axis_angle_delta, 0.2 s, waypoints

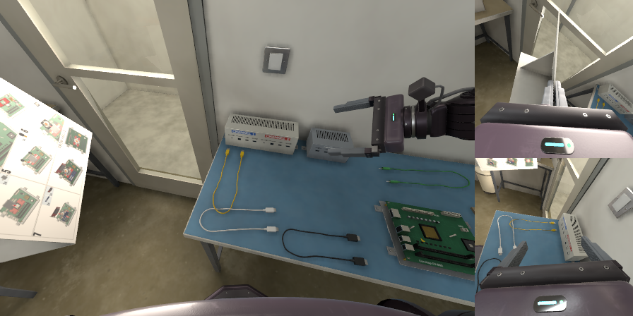R 464 -262 309, 48 70 -53, 87 -30 40, 110. L 438 568 380, 77 -3 -63, 25 -91 34, 3. Base. Head -2 49. Camera 131 -4 595, 66 -3 -75, -4 -100 0

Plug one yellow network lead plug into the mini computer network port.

right position: 0.0 0.2 0.1; rotation: -0.83 -0.03 0.56 0.1
left position: 0.0 0.2 0.0; rotation: -0.85 -0.51 0.15 0.3; gripper: 0.0
base: 0.0 0.0 0.0
